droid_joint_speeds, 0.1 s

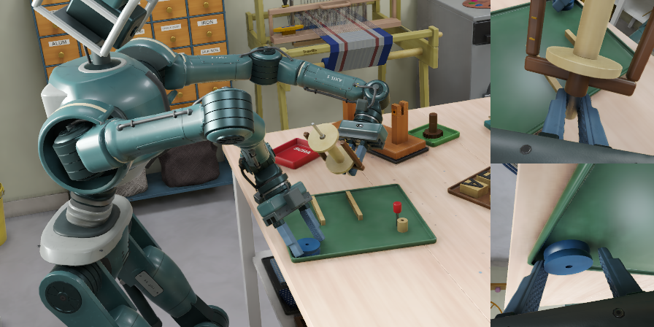R joints 108 12 -130 113 -115 78 -39, 454 -115 24, 50 -34 -80, 57 82 0, 62. L joints 82 33 -95 51 -38 87 -108, 533 157 63, -33 -71 -62, -88 47 -6, 15. Torso joints 380. Base. Camera 592 -1475 854, -17 89 -42, 99 14 -8

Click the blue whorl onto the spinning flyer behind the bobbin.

[0.00, 0.01, 0.00, 0.00, 0.00, 0.00, 0.00, 0.63, 0.00, 0.00, 0.00, 0.01, 0.00, 0.00, 0.00, 1.00, 0.000, 0.000, 0.000, 0.00]
